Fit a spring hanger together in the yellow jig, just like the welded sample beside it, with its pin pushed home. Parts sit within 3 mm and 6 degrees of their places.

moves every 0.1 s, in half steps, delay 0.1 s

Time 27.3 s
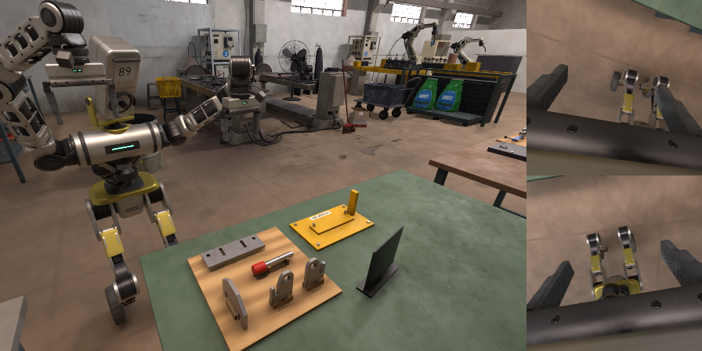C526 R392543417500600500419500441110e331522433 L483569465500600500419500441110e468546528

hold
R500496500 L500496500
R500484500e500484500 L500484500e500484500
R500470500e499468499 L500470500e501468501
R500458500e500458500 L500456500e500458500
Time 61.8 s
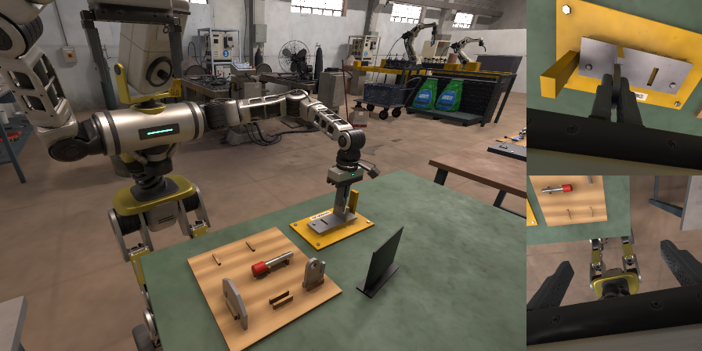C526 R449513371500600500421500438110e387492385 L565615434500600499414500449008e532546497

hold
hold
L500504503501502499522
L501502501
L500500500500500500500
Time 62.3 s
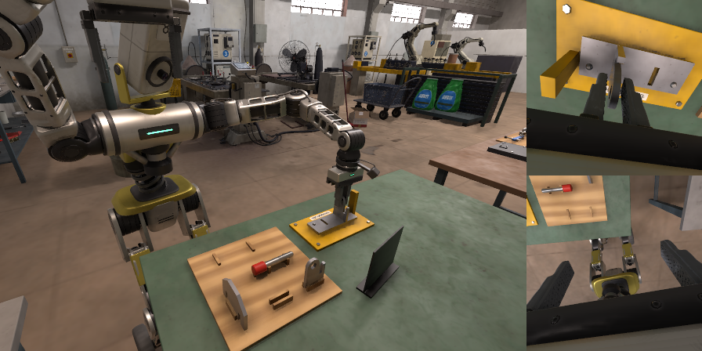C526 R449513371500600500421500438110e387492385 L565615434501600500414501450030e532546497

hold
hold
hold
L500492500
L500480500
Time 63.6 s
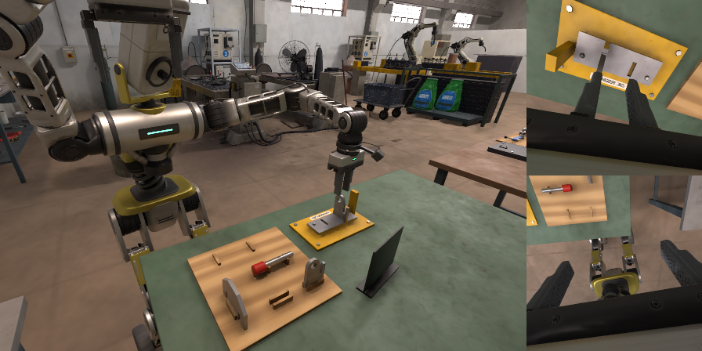C526 R449513371500600500421500438110e387492385 L561600427501600499423501437033e532540493

L471500440500462500500
L471500440500462500500
L471500440499462501500e493488444
L469500442499464501503e490486447
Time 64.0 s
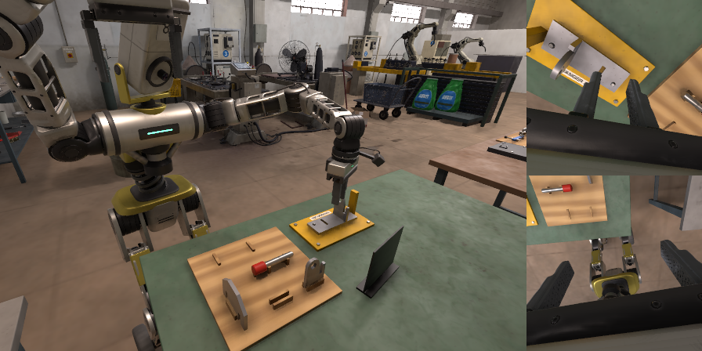C526 R449513371500600500421500438110e387492385 L555600414501600500443501418033e531539482

L470500443500464500500
L469502445500462500500
L470502443499462501500
L469502442500464500500
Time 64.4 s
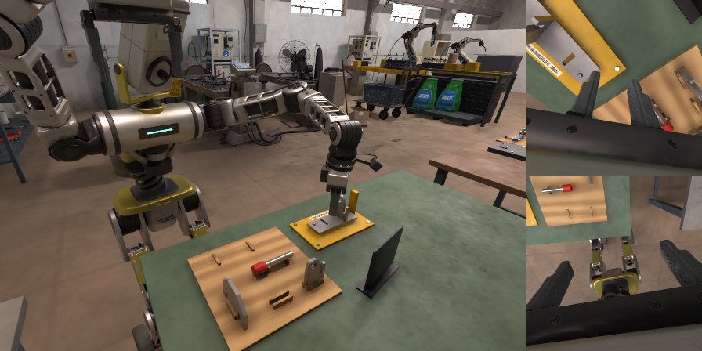C526 R449513371500600500421500438110e387492385 L549601401501600500468501405036e529537471

L469502442500464500500
L469500442500462500500
L471502440500462500503
L471502440499464499500e470500443
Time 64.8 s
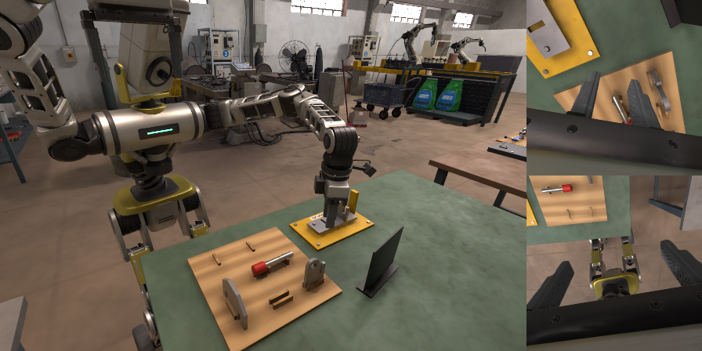C526 R449513371500600500421500438110e387492385 L542601389500600501495501400036e525537459

L471502440497464500500e469502445
L471500440499462501500e465508443
L469502442500462500500
L470504446500464500500
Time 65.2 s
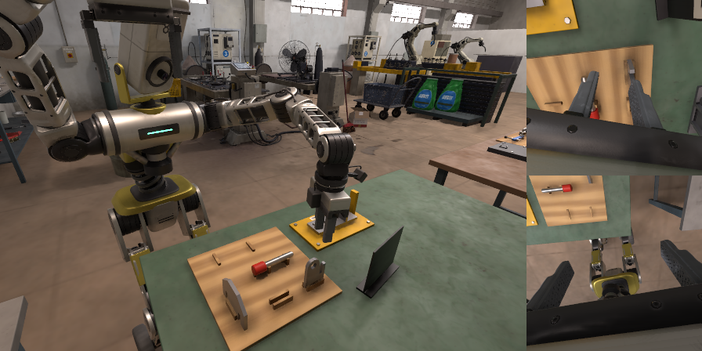C526 R449513371500600500421500438110e387492385 L535601375500600500526500403039e516539443

L475510458500468500500
L483514469500472500500
L491514481499480499500
L496512490499488499500
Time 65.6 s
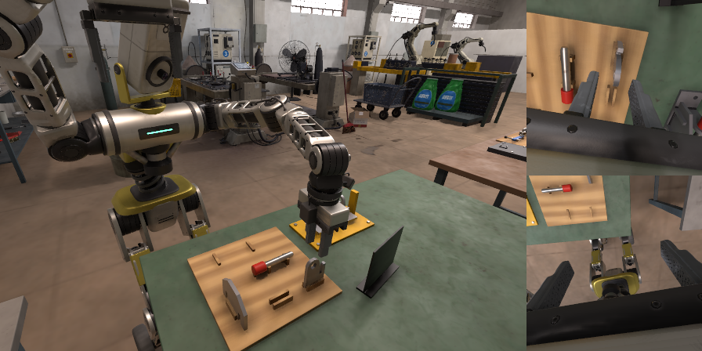C526 R449513371500600500421500438110e387492385 L531603367500600501546501411039e511542436

L500508497500494500500
L500502500
hold
hold
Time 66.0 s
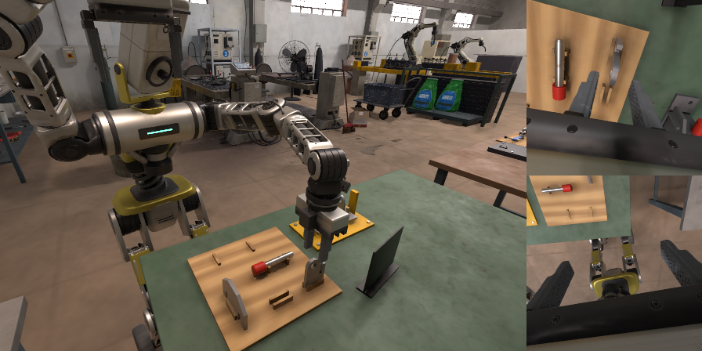C526 R449513371500600500421500438110e387492385 L530605366500600501551501414039e510544435

L501506501
L501514499500500500495
L501526499
L501536499500500500495
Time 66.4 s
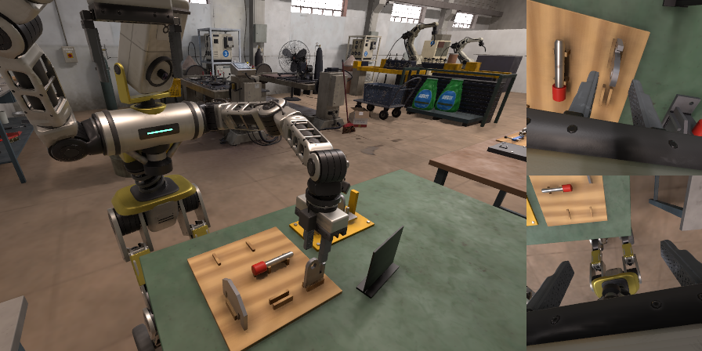C526 R449513371500600500421500438110e387492385 L531606366500600500551500414036e510544435

L501542499
L500540500
L497530500
L499518501
